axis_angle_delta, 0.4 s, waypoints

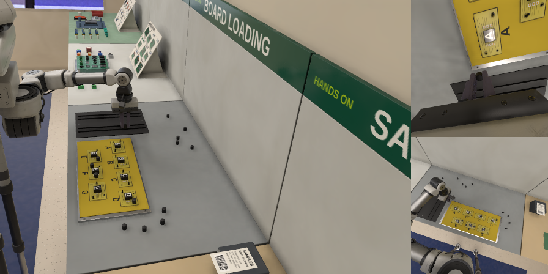R 613 273 930, 1 1 -100, -100 2 -1, 14. Base. Camera 410 -1251 1729, 32 82 -48, 95 -32 9

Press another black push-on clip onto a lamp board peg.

position: -10.1 -7.1 -0.7; rotation: -0.70 0.56 0.44 0.6; gripper: 0.0
base: 0.0 0.0 0.0
